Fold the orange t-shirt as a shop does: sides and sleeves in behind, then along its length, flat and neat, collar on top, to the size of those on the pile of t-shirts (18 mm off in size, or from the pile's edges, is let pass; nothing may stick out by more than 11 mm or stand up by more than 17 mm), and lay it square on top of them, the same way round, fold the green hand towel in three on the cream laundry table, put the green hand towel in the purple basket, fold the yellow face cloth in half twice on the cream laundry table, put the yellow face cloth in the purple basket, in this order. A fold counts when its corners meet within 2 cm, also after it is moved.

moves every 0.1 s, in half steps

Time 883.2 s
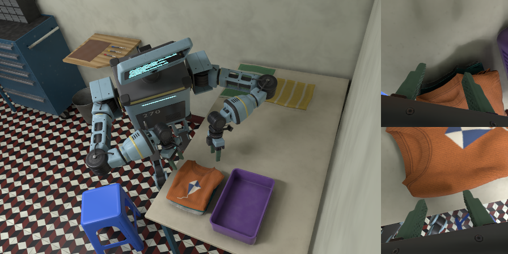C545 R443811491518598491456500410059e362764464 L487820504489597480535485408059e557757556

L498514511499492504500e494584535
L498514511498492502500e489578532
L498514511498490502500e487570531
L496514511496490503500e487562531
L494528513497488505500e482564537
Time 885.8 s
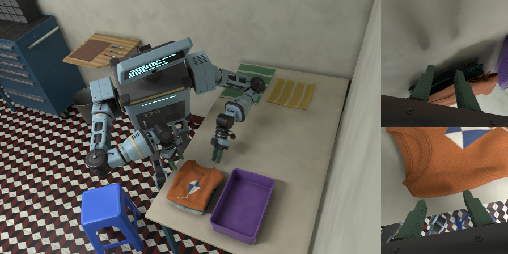C545 R443811491518598491456500410059e362764464 L486831504469574441545457422032e549790599

hold
hold
hold
hold
L502494500501504496503
L502488498505510491507
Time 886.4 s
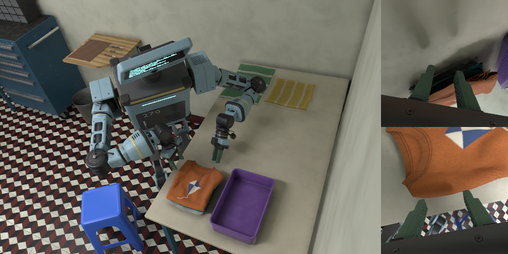C545 R443811491518598491456500410059e362764464 L487830504469575442543456421037e549789599

L501482496506516487500
L499478496507518483505
L501474496509522480500
L501470494509524478505
L503472493510526476500
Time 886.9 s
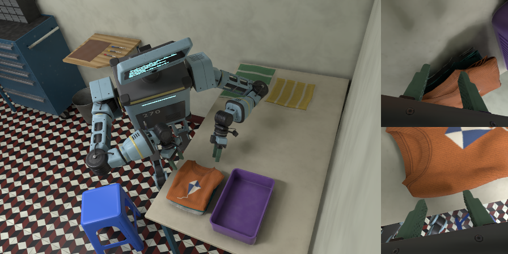C545 R443811491518598491456500410059e362764464 L487823503474585454519457412046e551789588

L503476493510526476504
L503480491509526478500
L503484491507528479503
L500484490505530483500
L500484490504532485500
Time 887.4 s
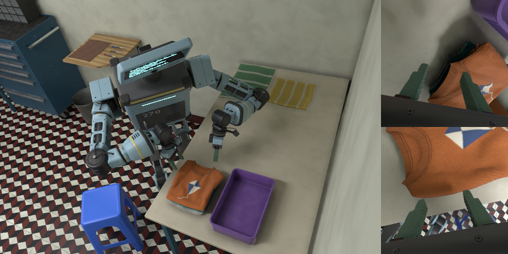C545 R443811491518598491456500410059e362764464 L488818500480592466486463408053e550790573

L500486490504532487500
L500488488502532488505
L500488486502532488500
L500488488504534487500
L500488488504534487500
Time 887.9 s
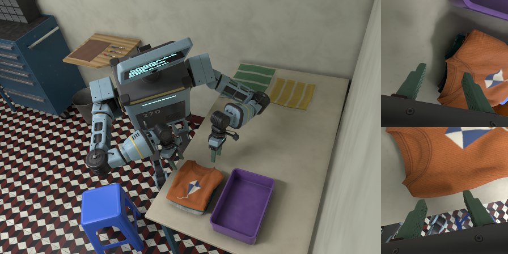C545 R443811491518598491456500410059e362764464 L488814497482595475454470417058e549788563

L502490486502532488505
L502490486502532488500
L500490486504532487500
L500492486504532487500
L501494484502534488505
